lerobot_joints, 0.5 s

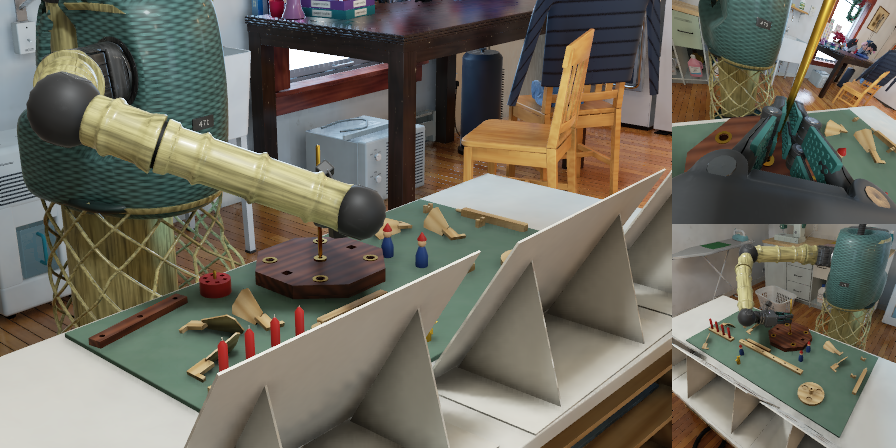R joints 100 40 61 85 -10 -98 -115, 660 -141 145, -81 53 -26, 55 84 0, 7. Torso joints 571. Base. Camera 1743 -1377 702, -61 72 -34, 77 64 -2
{"j1.pos": 99.9, "j2.pos": 40.3, "j3.pos": 61.5, "j4.pos": 85.4, "j5.pos": -9.8, "j6.pos": -98.3, "j7.pos": -114.5, "grip.pos": 7, "t1.pos": 570.9, "forward.pos": 0.0, "left.pos": 0.0, "turn_left.pos": 0.0}

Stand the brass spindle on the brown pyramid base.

{"j1.pos": 98.6, "j2.pos": 40.2, "j3.pos": 61.8, "j4.pos": 85.0, "j5.pos": -10.5, "j6.pos": -98.1, "j7.pos": -115.0, "grip.pos": 0, "t1.pos": 570.4, "forward.pos": -0.2, "left.pos": 0.0, "turn_left.pos": 0.0}
